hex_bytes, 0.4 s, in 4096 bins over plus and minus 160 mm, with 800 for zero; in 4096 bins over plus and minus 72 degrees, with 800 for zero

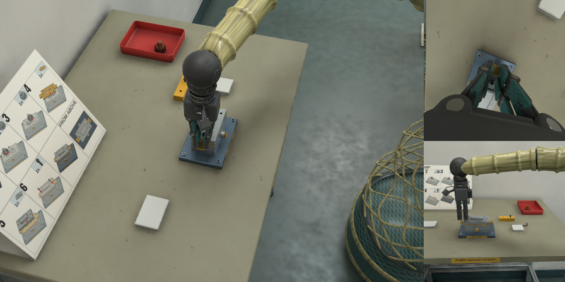R -22 1035 899, 0 100 1, -98 -1 19, 14. Camera 1132, 0 76 65, 100 0 0

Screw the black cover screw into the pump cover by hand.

7DD76B7FA7FA80243AFFC
